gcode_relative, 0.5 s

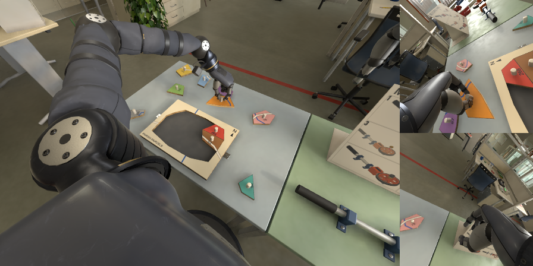R 611 13 331, 0 0 -100, 100 0 0, 12, tips 15 28 124, 16 66 126, 6 43 74, -10 40 66, -21 39 60. L 540 358 80, 0 1 -100, -48 87 1, 2, tips 15 -36 124, 16 -61 125, 6 -44 67, -9 -40 60, -21 -41 54. Base. Head 45 55. Camera 101 51 561, 40 41 -82, 71 -70 0

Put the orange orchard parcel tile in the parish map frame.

T1 G91 G1 X0.0 Y0.0 Z0.0 A0.0 B0.0 C0.0 S12.0
T2 G91 G1 X-29.3 Y1.9 Z1.6 A-0.2 B0.1 C33.1 S0.0
T2 M100 (ring) -0.9 -0.7 -0.9
